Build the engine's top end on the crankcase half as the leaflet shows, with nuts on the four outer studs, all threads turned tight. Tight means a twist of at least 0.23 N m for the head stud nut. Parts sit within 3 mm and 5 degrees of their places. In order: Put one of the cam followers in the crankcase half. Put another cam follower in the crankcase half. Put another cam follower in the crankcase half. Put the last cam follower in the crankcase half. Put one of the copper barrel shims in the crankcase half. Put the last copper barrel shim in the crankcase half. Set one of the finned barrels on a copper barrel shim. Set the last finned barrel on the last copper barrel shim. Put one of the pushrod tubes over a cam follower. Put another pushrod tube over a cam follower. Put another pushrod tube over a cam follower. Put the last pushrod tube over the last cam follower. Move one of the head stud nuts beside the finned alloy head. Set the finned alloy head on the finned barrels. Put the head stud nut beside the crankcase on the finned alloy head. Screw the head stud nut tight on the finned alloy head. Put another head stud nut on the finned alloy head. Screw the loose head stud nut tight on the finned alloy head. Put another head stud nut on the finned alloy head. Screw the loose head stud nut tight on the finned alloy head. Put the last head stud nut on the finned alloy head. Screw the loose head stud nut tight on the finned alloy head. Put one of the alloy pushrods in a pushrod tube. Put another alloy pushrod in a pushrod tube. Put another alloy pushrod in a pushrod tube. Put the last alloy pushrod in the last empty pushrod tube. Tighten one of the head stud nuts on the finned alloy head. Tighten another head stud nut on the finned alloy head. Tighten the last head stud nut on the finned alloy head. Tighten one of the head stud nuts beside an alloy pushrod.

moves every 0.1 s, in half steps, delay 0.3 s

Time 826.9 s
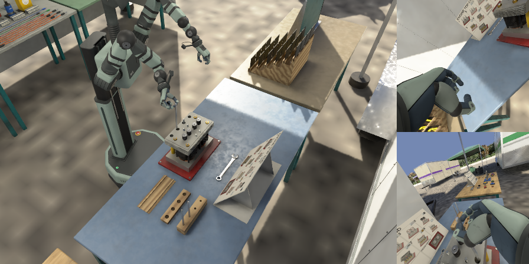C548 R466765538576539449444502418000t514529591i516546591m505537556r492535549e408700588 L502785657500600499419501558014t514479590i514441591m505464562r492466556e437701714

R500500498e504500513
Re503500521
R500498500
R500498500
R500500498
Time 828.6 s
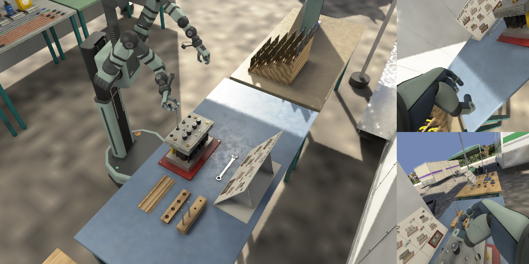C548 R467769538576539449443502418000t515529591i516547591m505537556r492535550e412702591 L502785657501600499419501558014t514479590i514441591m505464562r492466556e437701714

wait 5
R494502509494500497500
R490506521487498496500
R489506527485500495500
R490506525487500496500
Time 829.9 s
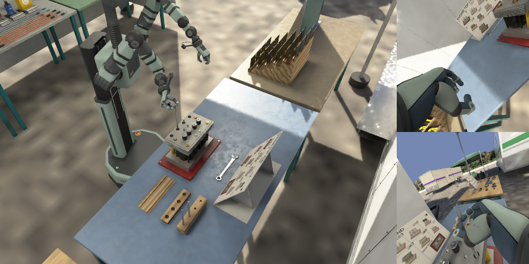C548 R465771543578531445444494417000t515529591i516547591m505537556r492535550e417707599 L502785658500600499419501558014t514479590i514441591m505464562r492466556e437700714

hold
hold
R491498492503500496500
R482500485508498491500e488490496
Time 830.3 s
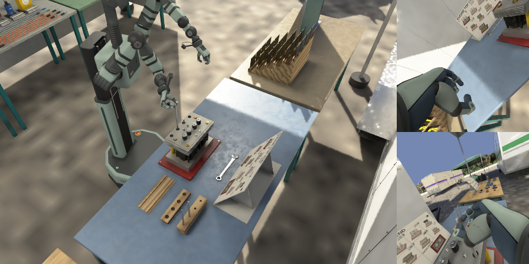C548 R465771544578529444444493418000t515529591i516547591m505537556r492535550e418708600 L502785657501600500419501558014t514479590i514441591m505464562r492466556e437700714

R479502480510498489500e484488497
R479502482510498491500e487488494
R479502482510500491500e488488486
R479500482510500491500
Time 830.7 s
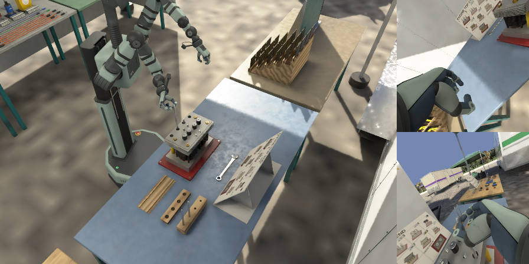C548 R462771541580528446444499417000t515529591i516547591m505537556r492535550e416706599 L502785657500600499419501558014t514479590i514441591m505464562r492466556e437701714

R479502482510498491500
R481502483510498491500
R486506488507500493500
R491508492505500497500
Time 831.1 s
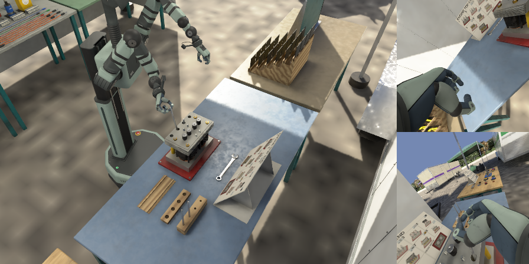C548 R458772538582526449445509417000t515529591i516547591m505537556r492535550e413703595 L502785657500600499419501558014t514479590i514441591m505464562r492466556e437701714

R496512497
R500514500
R504514501
R504514501500500502500
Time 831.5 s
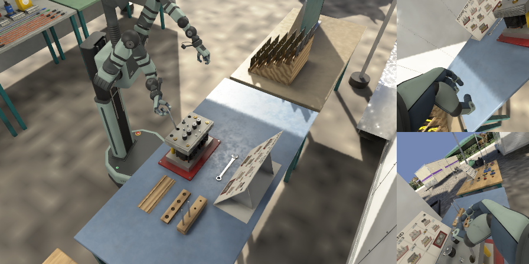C548 R456774536583526450446514417000t515529591i516547591m505537556r492535550e413703593 L502785657501600499419501558014t514479590i514441591m505464562r492466556e437701714

R504512501499500506500
R506510501499500506500
R502506502499500504500
hold
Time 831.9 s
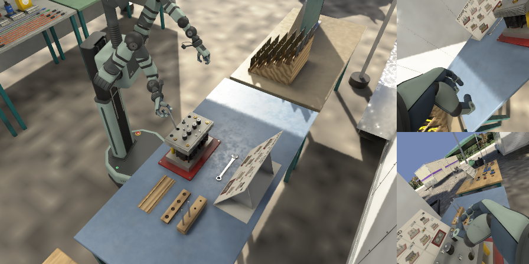C548 R458777536582527450446513417000t515529591i516547591m505537556r492535550e416706593 L502785657501600500419501558014t514479590i514441591m505464562r492466556e437701714

hold
hold
hold
hold
R498498498
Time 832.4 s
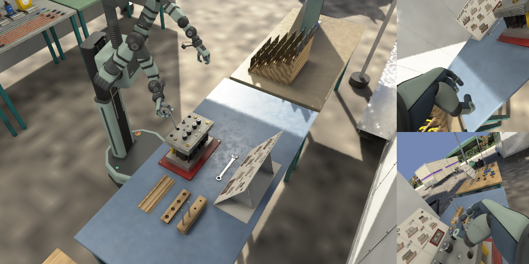C548 R459778537582529450445511417000t515529591i516547591m505537556r492535550e417706594 L502785657501600499419501558014t514479590i514441591m505464562r492466556e437701714

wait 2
R496500499
hold
R498500500
R508504501499500506500
R517508505498500514500
R525510506495500517500
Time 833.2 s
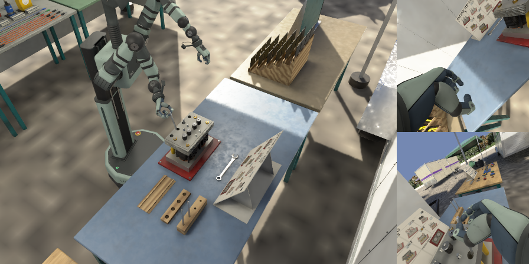C548 R459778536582529450445511417000t515529591i516547591m505537556r492535550e417706593 L502785657501600499419501558014t514479590i514441591m505464562r492466556e437701714

R525512506495500517500
R518522503498500512500
R508532501499500506500
R500540500
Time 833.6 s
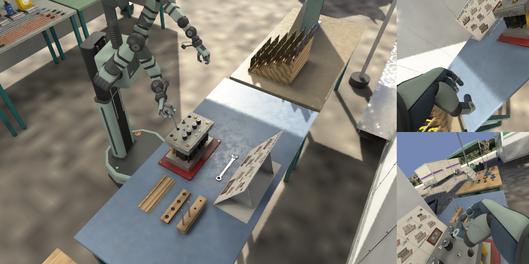C548 R463780537578536449445503417000t515529591i516547591m505537556r492535550e420709594 L502785657501600499419501558014t514479590i514441591m505464562r492466556e437701714

R498544500
R498546500
R496546499
R496546499
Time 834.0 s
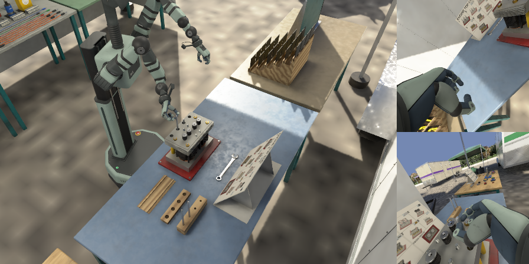C548 R465788538577539449444500417000t515529591i516547591m505537556r492535550e426716595 L502785657501600499419501558014t514479590i514441591m505464562r492466556e437701714

R498542500
R498532500
R496522499
R496516499
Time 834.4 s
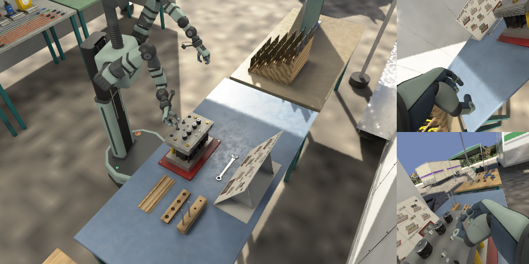C548 R465798538577539449444500417000t515529591i516547591m505537556r492535550e432725596 L502785657501600499419501558014t514479590i514441591m505464562r492466556e437701714

R496512499
R496508499
hold
R498500500
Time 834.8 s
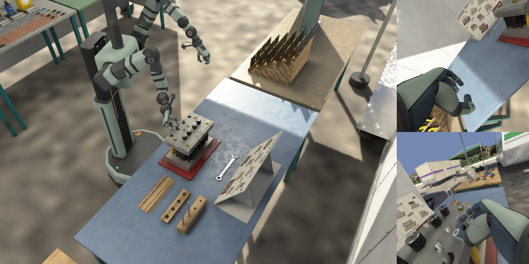C548 R465803538577539449444500417000t515529591i516547591m505537556r492535550e434729596 L502785657501600499419501558014t514479590i514441591m505464562r492466556e437701714

Rt499503498
Rt499502499i500498499
Rt500501500i500499500
Rt501500500i500501500
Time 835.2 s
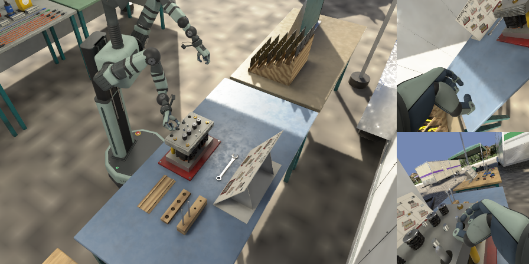C548 R465804538577539449444500417000t515529590i516547591m505537556r492535550e434729596 L502785657501600499419501558014t514479590i514441591m505464562r492466556e437701714

Rt500499500
Rt500498500i500502500
Rt499496500i499505500m500499503r500499502
Rt499494501i499508500m500499504r500499504
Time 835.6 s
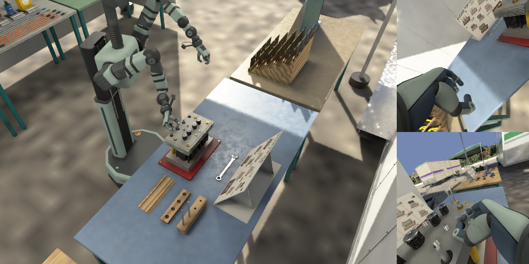C548 R465804538577539449444500417000t515529591i516547591m505537556r492535550e434729596 L502785657501600499419501558014t514479590i514441591m505464562r492466556e437701714

Rt499496500m500500505r500499504
Rm500500504r500499503
hold
R498496500r500500501
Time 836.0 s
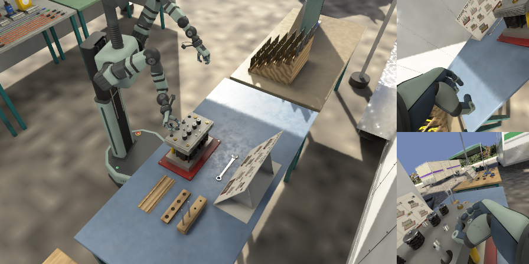C548 R465804538577539449444500417008t514524591i515554591m505536559r492534553e434729596 L502785657501600499419501558014t514479590i514441591m505464562r492466556e437701714

R498482500r500500501
R496466499
R496460499
R498464500
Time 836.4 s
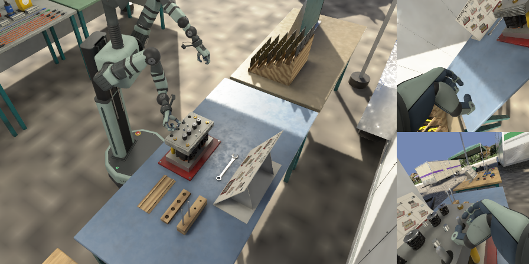C548 R465802538577539449444500417010t514524591i515556591m505536562r492534555e434728596 L502785657500600499419501558014t514479590i514441591m505464562r492466556e437701714

R498480500
hold
R498498498
hold
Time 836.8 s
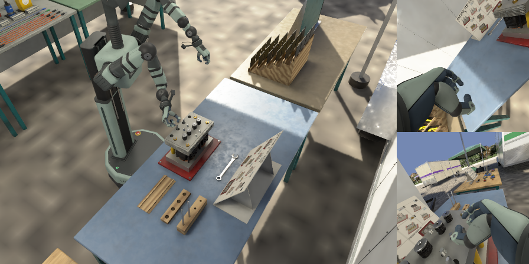C548 R465795538577539449444500417010t514524591i515556591m505536562r492534555e430721596 L502785658501600499419501558014t514479590i514441591m505464562r492466556e437701714

R496496497500498500500
R497488493501494504500
R499482484503490509500
R501486472502482512500
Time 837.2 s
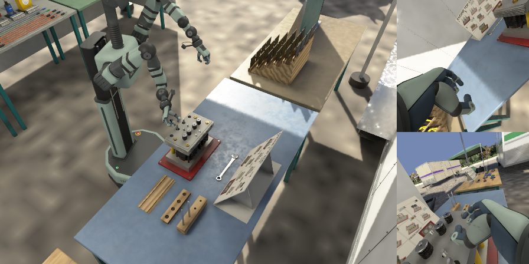C548 R465795538577539449445500417010t514524591i515556591m505536562r492534555e430721596 L502785657500600499419501558014t514479590i514441591m505464562r492466556e437701714

R502492462503474517500
R503496456503472519500
R503496456503470519500e455468417
R503496456505470519500
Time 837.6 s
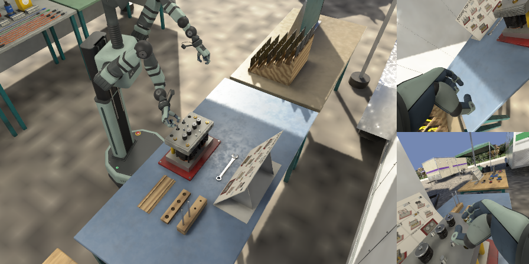C548 R466793533579548461457497410010t514524591i515556591m505536562r492534555e424714588 L502785658501600499419501558014t514479590i514441591m505464562r492466556e437701714

R501496456503472519500
R503494458503470521500
R505494458503470521500
R505496458503470521500
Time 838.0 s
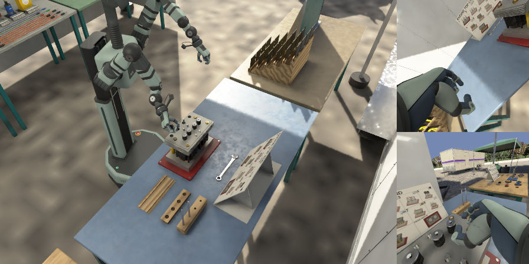C548 R468793524578560480478495403010t514524591i515556591m505536562r492534555e412707569 L502785657501600499419501558014t514479590i514441591m505464562r492466556e437701714

R505498458503470521500
R505498458503470521500
R507498461503470521500
R507496461501470520500
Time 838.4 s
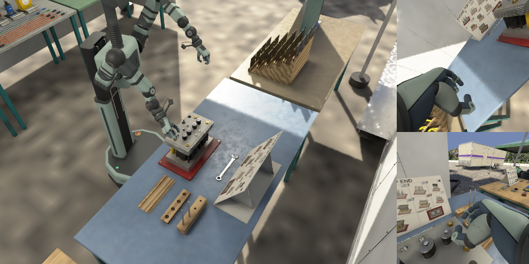C548 R469793515570571499501497400010t514524591i515556591m505536562r492534555e397705554 L502785657501600500419501558014t514479590i514441591m505464562r492466556e437701714

R506496463497468520500
R506498463493468517500
R506498463489470516500
R508498463487472516500
